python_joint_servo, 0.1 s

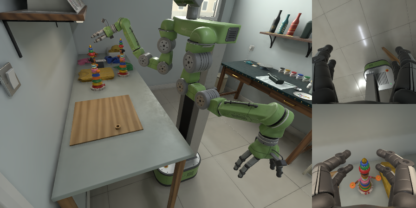R joints 44 0 87 62 65 -108 108, 562 -485 430, 89 -16 -42, -17 -98 0, 53, tips 18 -35 147, 18 34 147, -18 34 147, -18 -34 147. L joints 96 -16 95 37 48 -132 111, 29 659 124, -2 19 -98, 93 -35 -9, 126, tips 18 74 147, 18 -74 147, -18 -74 147, -18 74 147. Torso joints 646. Base. Camera 556 833 664, -31 -77 -56, -94 35 4
right.servo_j([0.768, 0.004, 1.524, 1.078, 1.133, -1.879, 1.883])
right.gripper.move(0.053)
right.move_thumb(0.018, -0.035, 0.147)
right.move_index(0.018, 0.034, 0.147)
right.move_middle(-0.018, 0.034, 0.147)
right.move_ring(-0.018, -0.034, 0.147)
left.servo_j([1.682, -0.278, 1.654, 0.639, 0.841, -2.303, 1.930])
left.gripper.move(0.126)
left.move_thumb(0.018, 0.074, 0.147)
left.move_index(0.018, -0.074, 0.147)
left.move_middle(-0.018, -0.074, 0.147)
left.move_ring(-0.018, 0.074, 0.147)
torso.move(0.646)
base.move(0.000, 0.000, 0.000)

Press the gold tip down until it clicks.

right.servo_j([0.839, -0.114, 1.628, 1.138, 1.242, -1.970, 1.924])
right.gripper.move(0.060)
right.move_thumb(0.018, -0.038, 0.147)
right.move_index(0.018, 0.038, 0.147)
right.move_middle(-0.018, 0.038, 0.147)
right.move_ring(-0.018, -0.039, 0.147)
left.servo_j([1.681, -0.278, 1.654, 0.639, 0.841, -2.303, 1.931])
